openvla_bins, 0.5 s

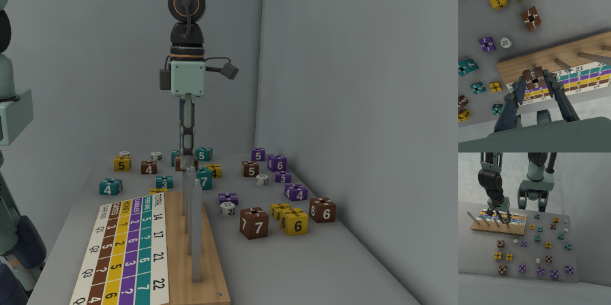R -84 4 825, -4 96 27, 17 27 -95, 43. Base. Camera 1197, 4 -96 -27

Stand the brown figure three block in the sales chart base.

126 189 145 128 128 128 58 128 128 128
